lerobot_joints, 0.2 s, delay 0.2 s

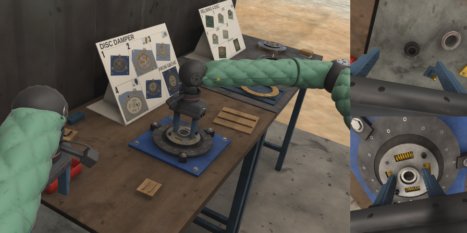R joints 112 79 -111 113 -87 89 -45, 647 -532 53, 0 0 -100, 98 -20 0, 52. L joints 97 35 -83 102 98 -99 69, 753 71 176, 0 0 -100, 0 100 0, 110. Torso joints 571. Camera 405 534 707, 22 -85 -48, -94 -32 12
{"right_j1.pos": 111.9, "right_j2.pos": 79.4, "right_j3.pos": -111.4, "right_j4.pos": 113.0, "right_j5.pos": -86.8, "right_j6.pos": 88.7, "right_j7.pos": -45.5, "right_grip.pos": 47, "left_j1.pos": 97.4, "left_j2.pos": 34.6, "left_j3.pos": -83.2, "left_j4.pos": 102.5, "left_j5.pos": 98.0, "left_j6.pos": -99.1, "left_j7.pos": 68.9, "left_grip.pos": 100, "t1.pos": 570.8}

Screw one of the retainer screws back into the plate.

{"right_j1.pos": 112.0, "right_j2.pos": 80.1, "right_j3.pos": -109.2, "right_j4.pos": 113.4, "right_j5.pos": -86.2, "right_j6.pos": 90.6, "right_j7.pos": -62.2, "right_grip.pos": 15, "left_j1.pos": 97.4, "left_j2.pos": 34.6, "left_j3.pos": -83.2, "left_j4.pos": 102.5, "left_j5.pos": 98.0, "left_j6.pos": -99.1, "left_j7.pos": 68.9, "left_grip.pos": 100, "t1.pos": 570.8}
